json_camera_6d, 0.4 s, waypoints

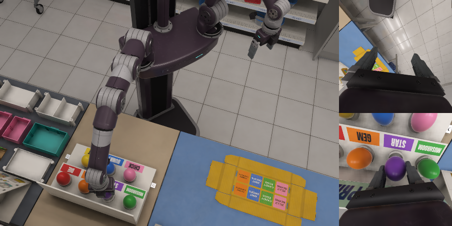R -270 331 1276, -3 49 87, 100 -1 4, 54. L 390 -268 1294, -3 49 87, 85 -44 28, 94. Base. Camera 1405, 3 -49 -87
{"right": {"position": [-0.270, 0.331, 1.276], "rotation": [-0.026, -0.874, 0.485, 0.999, -0.007, 0.040], "gripper": 0.054}, "left": {"position": [0.390, -0.268, 1.294], "rotation": [-0.521, -0.751, 0.406, 0.853, -0.442, 0.278], "gripper": 0.094}, "base": [0.000, 0.000, 0.000]}

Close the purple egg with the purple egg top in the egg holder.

{"right": {"position": [-0.271, 0.346, 1.301], "rotation": [-0.032, -0.877, 0.480, 0.999, -0.014, 0.042], "gripper": 0.043}, "left": {"position": [0.390, -0.268, 1.294], "rotation": [-0.521, -0.750, 0.407, 0.853, -0.441, 0.279], "gripper": 0.094}, "base": [0.000, 0.000, 0.000]}
